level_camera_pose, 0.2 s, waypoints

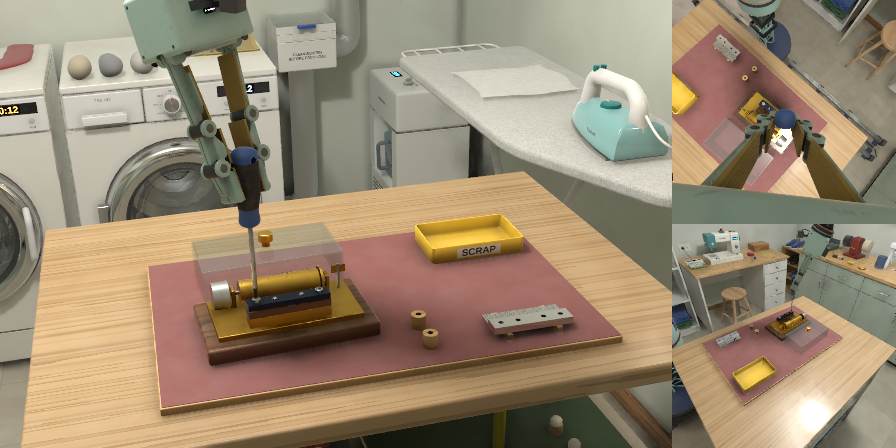R -130 409 1053, 25 94 -21, -66 1 -75, 31. Camera 652, -1 41 91, 100 3 0
R467602513525594479434501425031

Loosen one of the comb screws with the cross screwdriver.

R467601513523594476424502435001
